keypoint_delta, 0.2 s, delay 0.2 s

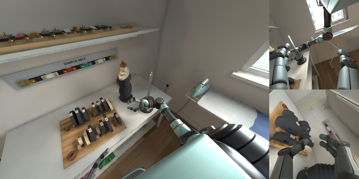R -40 569 428, -100 3 -5, -4 -92 40, 29, tips 0 -24 146, 12 22 146, -12 23 147. L -79 476 38, 83 -6 56, 54 40 -75, 126, tips 0 75 145, 12 -74 147, -12 -74 147. Base. Head -26 43. Camera 784, 0 68 73, 100 0 0

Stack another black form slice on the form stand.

R501499499501496502501504498t500500500i500500500m500500500 L501499499500501500500500500 B485570572
